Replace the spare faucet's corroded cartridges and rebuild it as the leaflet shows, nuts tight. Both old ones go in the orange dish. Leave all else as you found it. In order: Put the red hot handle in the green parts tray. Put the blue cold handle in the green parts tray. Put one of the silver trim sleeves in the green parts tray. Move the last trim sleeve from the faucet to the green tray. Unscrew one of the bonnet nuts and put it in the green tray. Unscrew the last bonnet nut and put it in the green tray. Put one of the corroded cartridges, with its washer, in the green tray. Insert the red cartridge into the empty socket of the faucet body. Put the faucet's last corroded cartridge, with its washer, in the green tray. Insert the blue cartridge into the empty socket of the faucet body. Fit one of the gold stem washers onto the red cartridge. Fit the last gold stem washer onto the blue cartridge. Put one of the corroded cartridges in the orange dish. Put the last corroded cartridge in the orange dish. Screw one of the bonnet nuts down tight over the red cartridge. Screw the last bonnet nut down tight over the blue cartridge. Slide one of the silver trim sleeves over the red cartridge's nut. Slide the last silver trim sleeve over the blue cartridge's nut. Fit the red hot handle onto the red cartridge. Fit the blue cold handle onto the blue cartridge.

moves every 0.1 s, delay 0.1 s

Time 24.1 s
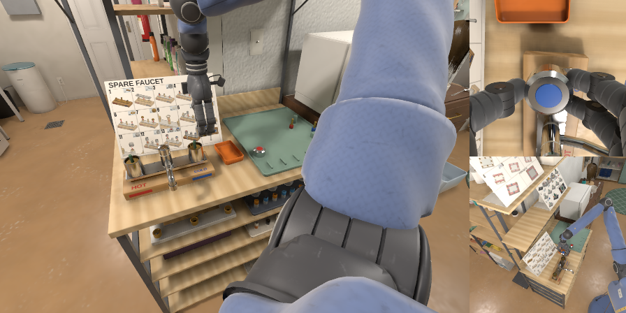C537 R475589408500600500538500408038t500468676i515528678m485528677e577470379 E444537

R535518531
R535518531
R535519530
R535519531
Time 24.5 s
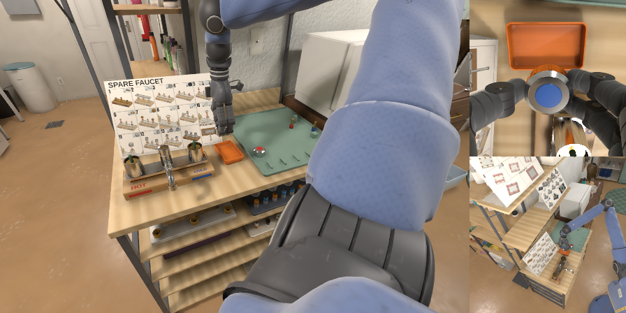C537 R488596420499600499538499408038t500468676i515528678m485528677e587479380 E444537

R535519532
R535519532
R535519531
R533521529
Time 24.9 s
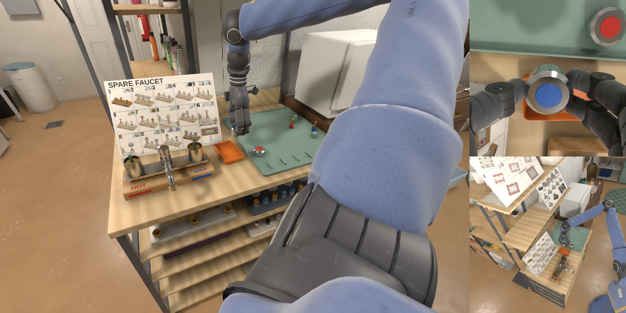C537 R505606436499600499538499408038t500468676i515528678m485528677e594486381 E444537

R530525527e506513504
R521527518501501500500
R511527508
R504521502
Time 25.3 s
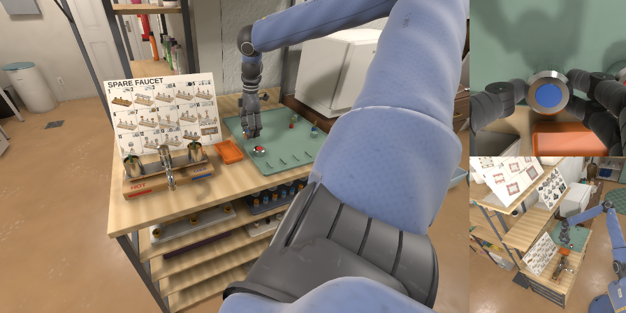C537 R515618445499600499538499407038t500468676i515528678m485528677e597491382 E444537

R501513499
hold
hold
R500498499
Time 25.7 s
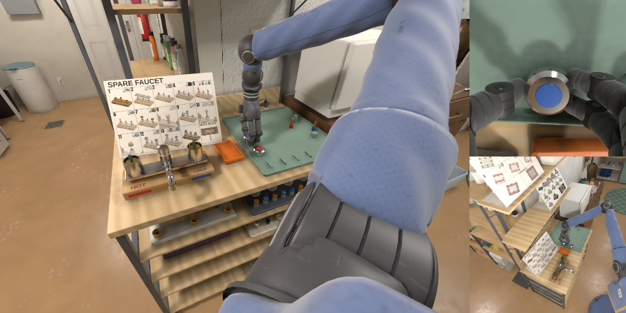C537 R516623446500600499538500407038t500468676i515528678m485528677e598495384 E444537

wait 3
R500498499
hold
hold
R500499499t500514496i500488497m500489498
Rt500505499i500496499m500496499
